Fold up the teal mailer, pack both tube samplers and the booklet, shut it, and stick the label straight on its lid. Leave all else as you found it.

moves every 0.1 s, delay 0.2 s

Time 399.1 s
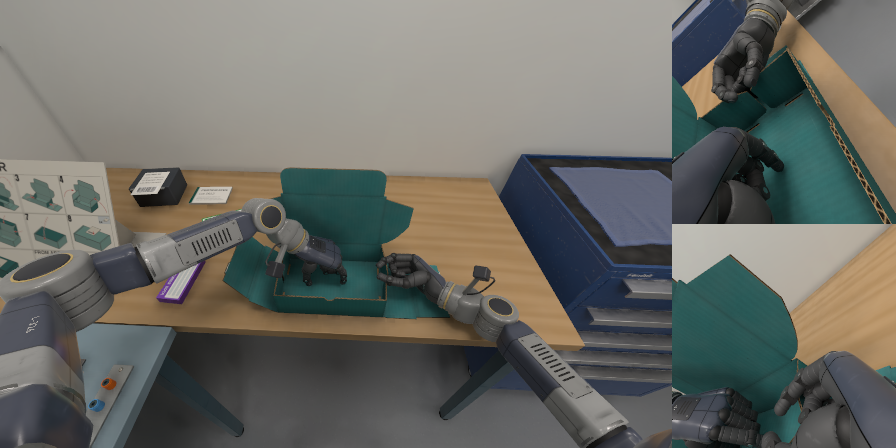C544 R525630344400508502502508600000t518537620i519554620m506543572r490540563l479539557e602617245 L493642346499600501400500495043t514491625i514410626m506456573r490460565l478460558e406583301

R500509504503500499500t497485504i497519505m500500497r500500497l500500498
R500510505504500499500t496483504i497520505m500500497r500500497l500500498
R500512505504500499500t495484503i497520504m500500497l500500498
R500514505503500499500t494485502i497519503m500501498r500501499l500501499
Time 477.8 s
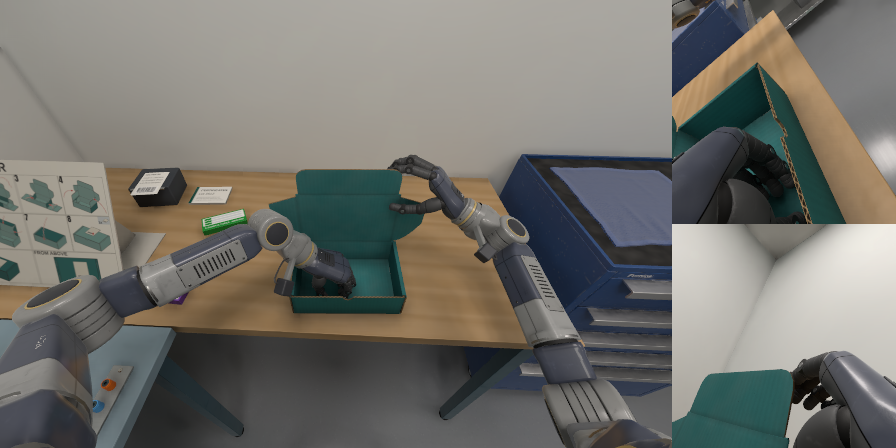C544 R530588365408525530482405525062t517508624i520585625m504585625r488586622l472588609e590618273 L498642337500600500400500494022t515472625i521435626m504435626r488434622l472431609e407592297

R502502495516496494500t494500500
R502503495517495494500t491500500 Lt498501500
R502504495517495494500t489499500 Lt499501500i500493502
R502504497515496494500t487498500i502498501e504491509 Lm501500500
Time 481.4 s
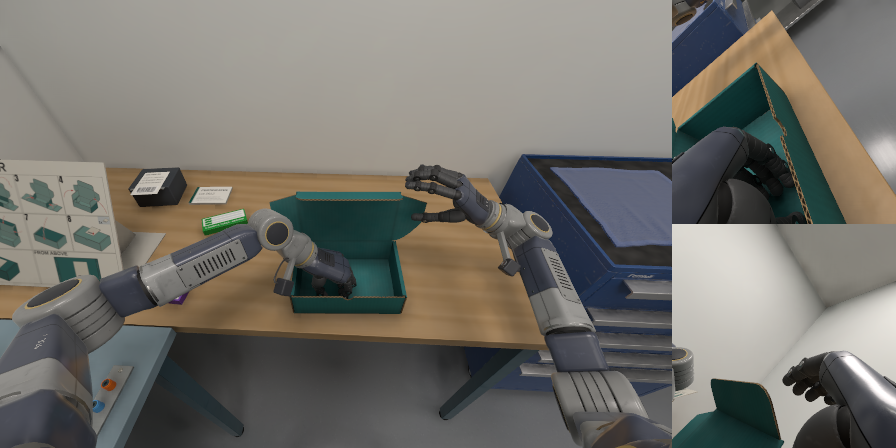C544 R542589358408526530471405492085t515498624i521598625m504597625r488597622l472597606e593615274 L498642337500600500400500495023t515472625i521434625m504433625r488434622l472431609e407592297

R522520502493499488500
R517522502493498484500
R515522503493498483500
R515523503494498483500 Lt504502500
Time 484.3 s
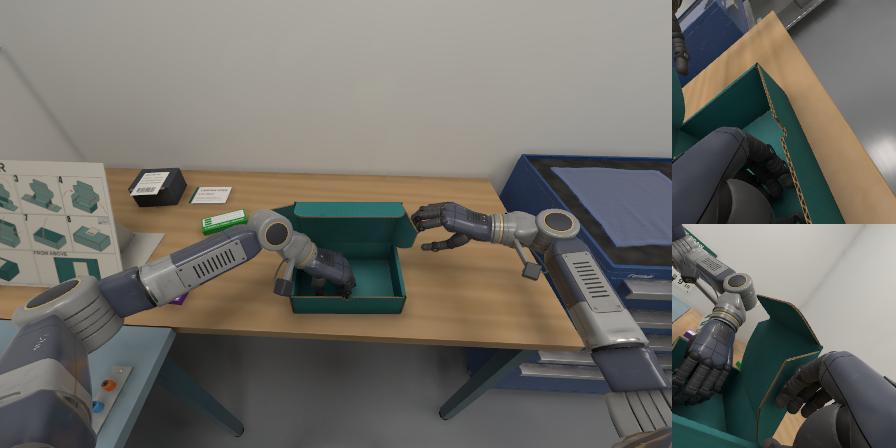C544 R543613350437574522430433524038t515521624i521573625m504574625r488576622l472578610e603611263 L498642336500600500400500494023t517473625i521435626m504435625r488434622l472431609e407592297

R469500492500513500500t500499500e489515479
R473500498500512500500e491511486
R478500502500510500500i500497500e493507493 Lt496499500
R485500505500508500500i499495499m500502501e496504497
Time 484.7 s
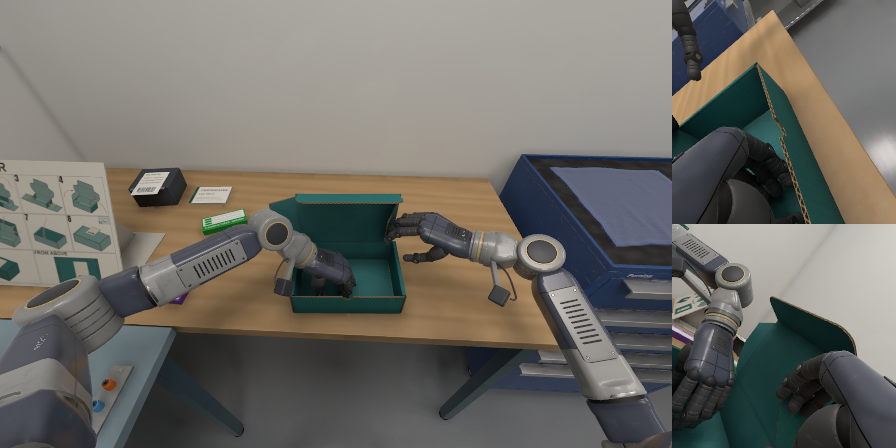C544 R533613347441574532435433536043t515519624i522581626m504574625r488576622l472578610e601617255 L498642337499600500400499494023t515472624i521434625m504434625r488434622l472431609e407592297

R490500507500507500500i499495499e498502500
R492501508500506500500e499501503 Lt499500501m501500501
R497501503m500502500e499501498 Li501493503
R508501490500499500500i500499500e499503487 Lt500501501
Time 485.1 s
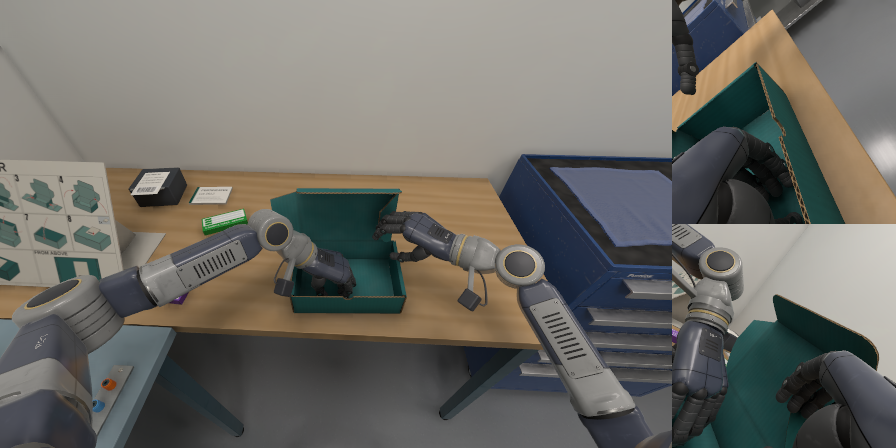C544 R527612349445574539440433543042t515519624i521576625m504575626r488575622l472578610e598619253 L498642337499600500400499494022t513471624i521434625m504434625r488434622l472431609e407592297

R519500479500497500500m500500499e499504477 Lt500501500
R526499475m500499500r499501500e498504472 Lt500501500m500499500
R523499475499499499500e500501474 L496505500t501501500
R510500477496499496500e505497482 L496483502500501503500t501501500i500492502m499499500
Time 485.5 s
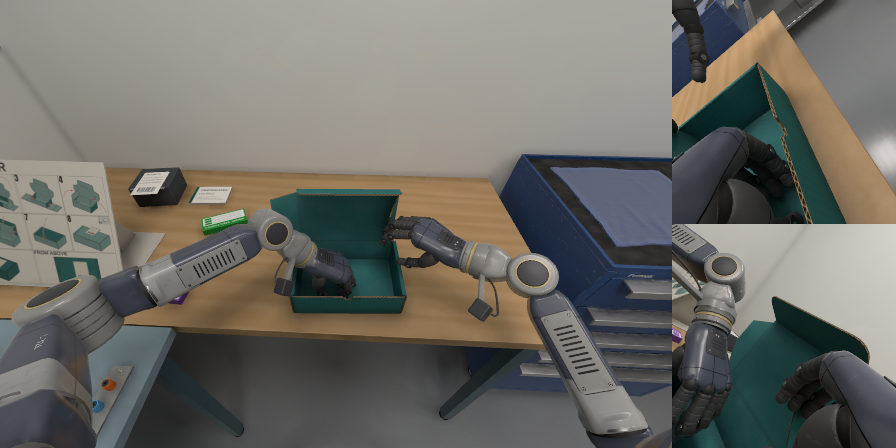C544 R533612342445574539440433543042t515519624i521575625m504576625r488575621l472578610e598621245 L498642337500600500400500494022t513472624i521435626m505435626r488434622l472431609e407592297

R496501484493499491500 L496463503500501501500
R486502495491499487500 L495453503501501498500t501500500i499503499e494479505
R481502503490499486500 L489460502501501495500i500506498e488487497
R479502507490500486500 L481471504501500490500i500506498e483501486
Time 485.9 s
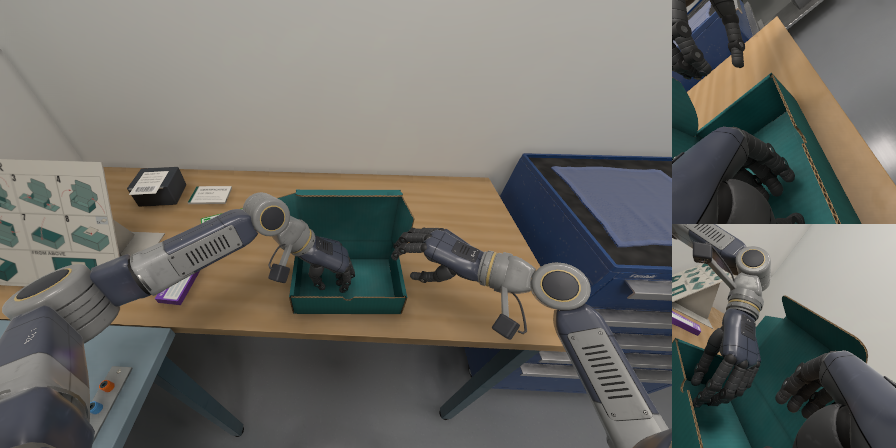C545 R535613335452581533434442547041t515519624i521575625m504575625r487576621l472578610e600618240 L496632337499600500400499495027t514472625i521427628m504434626r488434622l472431609e406588297

R478503508490500485500 L474480506501498486500
R478504508490500485500 L469487506502498484500
R478504508490501486500 L466492505502498482500
R479504507490501486500 L466493505501498482500
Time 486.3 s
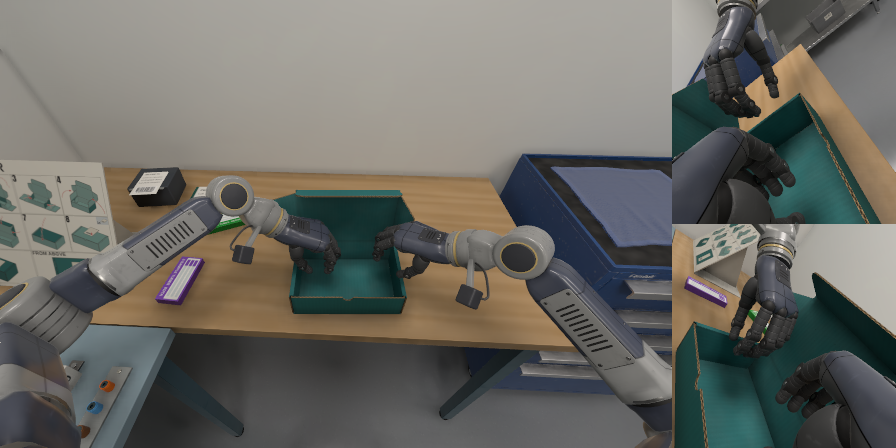C545 R526615338472594519423466554041t515519624i521575625m504575625r487576621l472578610e610605259 L488620340515599502401515494023t515472625i521434626m504434626r488434622l472431609e399588292

R481506506491500486500 L467493505501498482500e494524471
R484512506492500488500 L468494506501498482500e497521474
R487522505494500491500 L468494506501497482500e501519478
R491533503496500494500 L468493506501497483500e504517483
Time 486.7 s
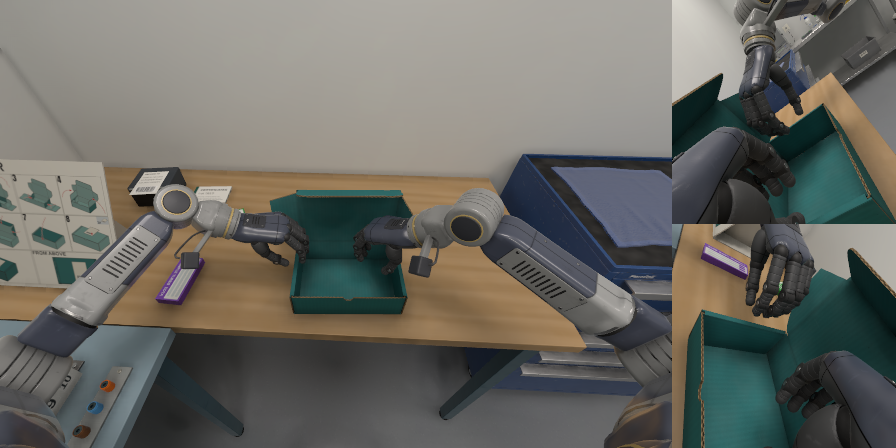C545 R518619341494600503418494557041t515519624i521575625m504575625r487576621l472578610e606590285 L473616343545589506411545492023t515472625i521434626m504434626r488434622l472431609e394602274

R495542500498500497500 L467494509502497485500e504511491
R499548499 L466496516501497488500e502502501
R500543499 L467497524500496493500
R501526499 L469497531500496497500
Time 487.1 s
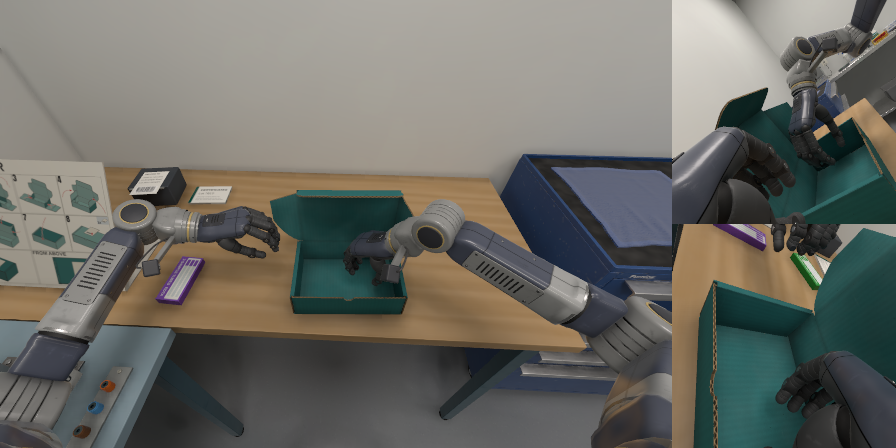C545 R516636342501600499418501558041t515519624i521575625m504575625r487576621l472578610e602595286 L459613348564576510425565489023t515472625i521434626m504434626r488434622l472431609e395607270

R501513499 L478498537500496500500
R502511499e499501500 L496499541
R502513499 L516500536500499501500
R502514499 L535501523e514495520
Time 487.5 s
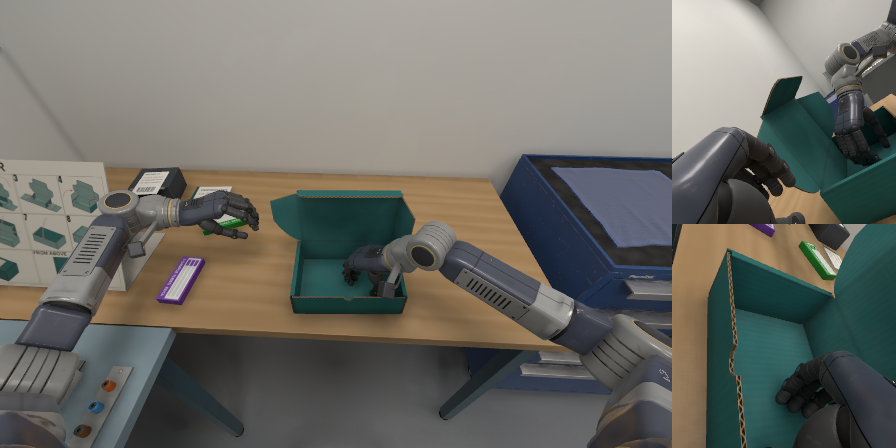C544 R515642343500600500418500558041t515518624i521574625m504574625r487576621l472578610e602598285 L450612364566574513427567485023t515472625i521434626m504434626r488434622l472431609e398600282

Rm500502500 L537501510e510502508
Ri500502501 L521500502e504502502
Rt501501501
Ri500503501m500502501
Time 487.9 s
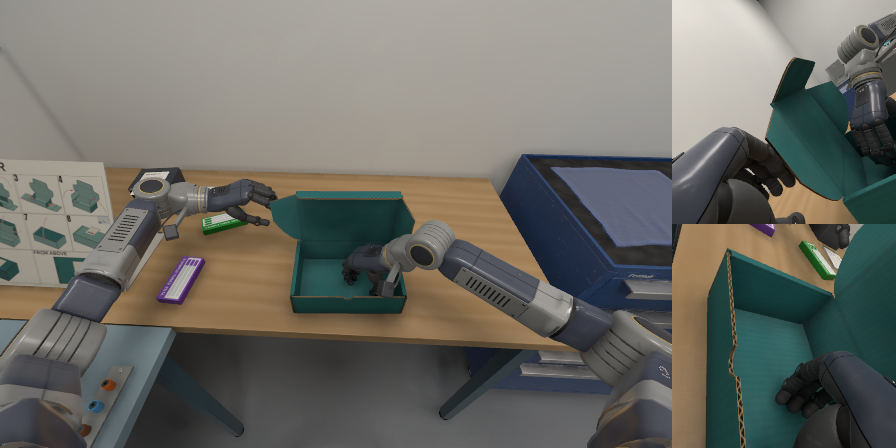C544 R515642343500600500418500558041t515518624i521574625m504575625r487576621l472578610e601598286 L462612370565575513427566485023t515472625i521434626m504434626r488434622l472431609e402599288

Rm500501501
Rm500500501 L501500501
Rt501502500 L501500500t500503500i500497500m500497500r500496500l500497500
Ri500504500 L499501496500499499500t500509500i500491500m500491500r500490500l500491500
L497502491t500509500
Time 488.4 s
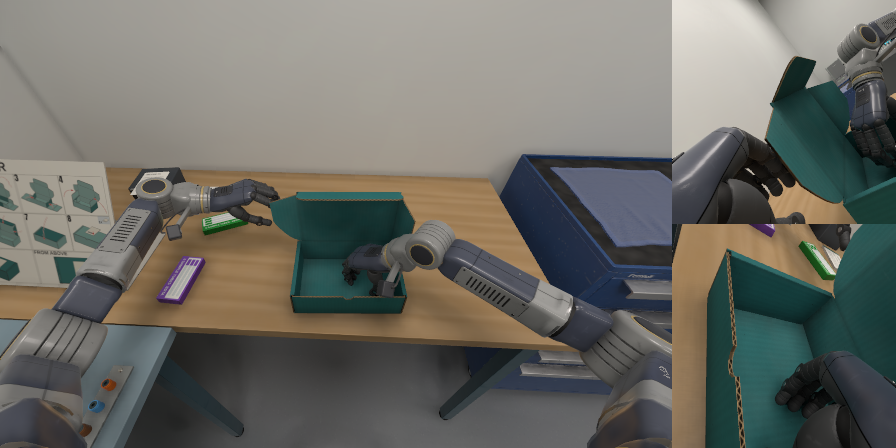C544 R515642343500600500418500558042t515518624i521574625m504576625r487576621l472578610e601598286 L462612370565575514427566485023t515472625i521434626m504434626r488434622l472431609e402599288

Ri500505501 L499501483i500493500
L502500477i500496500
L506501476500499500500
Rt501503501 L510500477e494512478
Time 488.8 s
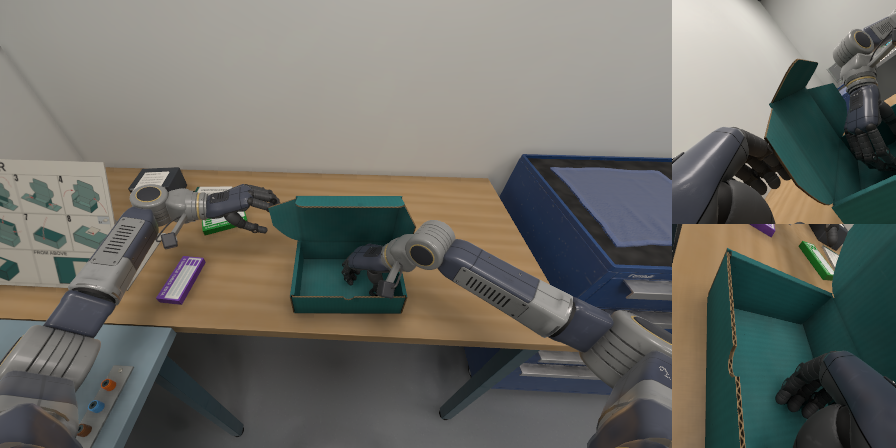C544 R515642343500600500418500558042t515517624i521574625m504575625r487576621l472578610e601598286 L461613365566574514428567484041t515481625i521425626m504425626r488424622l472423609e401602283

L515500478500497500500e495512477
Ri501505501 L519500478500495500500i501497500
Rt501504500 L523500478500492500500
L527500479500490500500i501495500
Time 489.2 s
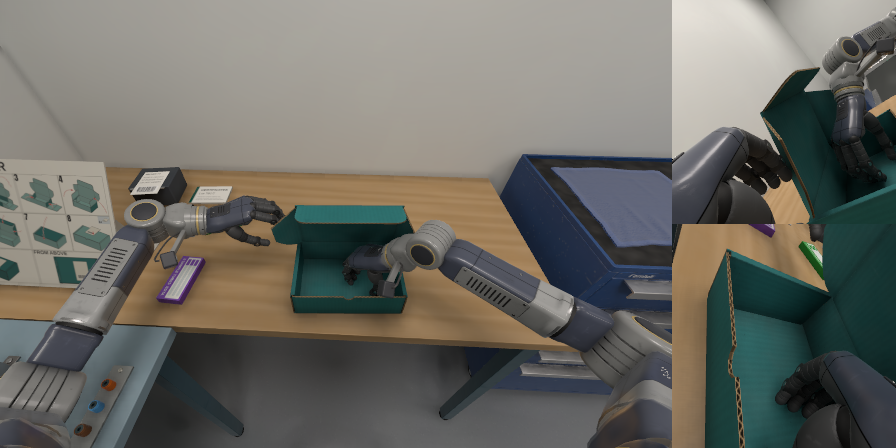C545 R515642343500600500418500558042t515518625i521574625m504575625r487576621l472578610e602598286 L467613354564574518429567480041t515482625i520427625m504425626r488424622l472423609e398610270

L530500482500489500500
Ri500506500m499500500 L532500487500487500500e505511481
L530500495500487500500i501500501
Rm499499500 L525500500500489500500i500502501m501498500
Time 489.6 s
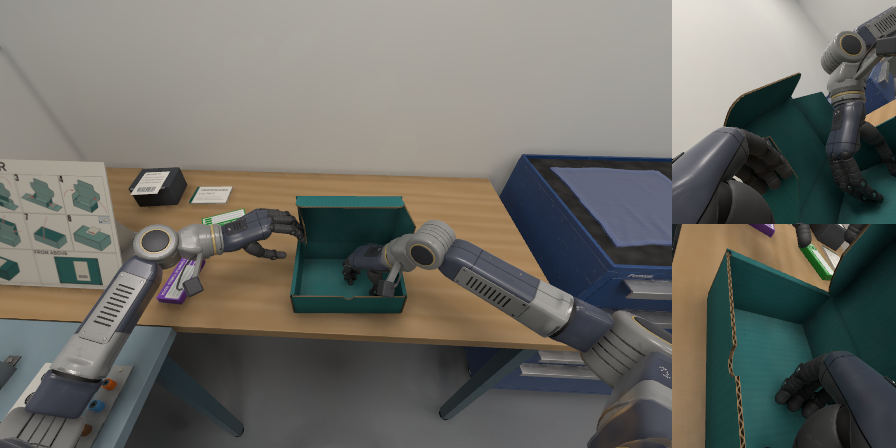C544 R515642343500600500418500558042t515518625i521575626m504576625r487576621l472578610e601598286 L476613348561574528432567469042t515482625i521423625m503426625r488424622l472423609e400616262

L518501504500491500500i500503500
L512501506500492500500
Ri500504501 L509501508500494500500r500499500
Rm500498501 L507500507500496500500
